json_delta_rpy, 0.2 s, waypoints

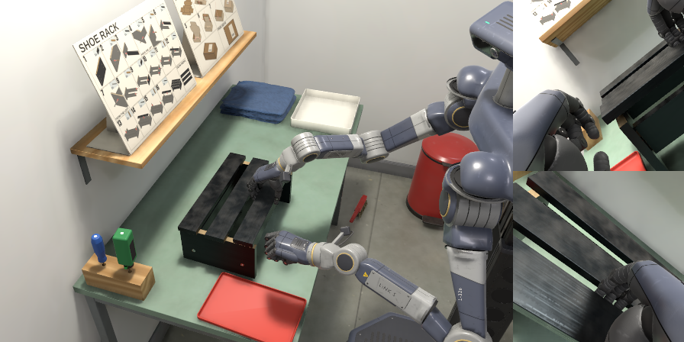R 590 12 163, -2 1 -100, 100 -2 -2, 53, tips 15 13 124, 20 81 125, 4 82 125, -12 82 121, -28 77 109. L 502 219 159, 55 -9 -83, -82 14 -55, 7, tips 18 -31 106, 18 -63 108, 6 -44 74, -10 -40 66, -21 -39 60. Base. Camera 289 1013 1093, 25 -75 -62, -95 -32 0

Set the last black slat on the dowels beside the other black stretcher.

{"right": {"position": {"x": -0.2, "y": 0.3, "z": -4.6}, "rotation": {"roll": 0.0, "pitch": 0.2, "yaw": -0.1}, "grip": 0.40, "thumb": {"thumb_x": 4.7, "thumb_y": 53.2, "thumb_z": -22.0}, "index": {"index_x": -0.6, "index_y": -31.9, "index_z": -8.0}, "middle": {"middle_x": 0.6, "middle_y": -19.1, "middle_z": -4.9}, "ring": {"ring_x": 0.1, "ring_y": -7.4, "ring_z": -0.8}, "little": {"little_x": 0.1, "little_y": -0.1, "little_z": 0.0}}, "left": {"position": {"x": 0.6, "y": 0.2, "z": -0.4}, "rotation": {"roll": 0.3, "pitch": 0.2, "yaw": -0.3}, "thumb": {"thumb_x": -0.9, "thumb_y": 0.0, "thumb_z": 0.3}, "index": {"index_x": -0.1, "index_y": 0.1, "index_z": -0.1}, "middle": {"middle_x": 0.4, "middle_y": 0.1, "middle_z": 0.0}, "ring": {"ring_x": -0.1, "ring_y": -0.1, "ring_z": -0.1}, "little": {"little_x": -0.5, "little_y": -0.8, "little_z": -0.8}}, "base": {"forward": 0.7, "left": 0.2, "turn_left": 0.0}}
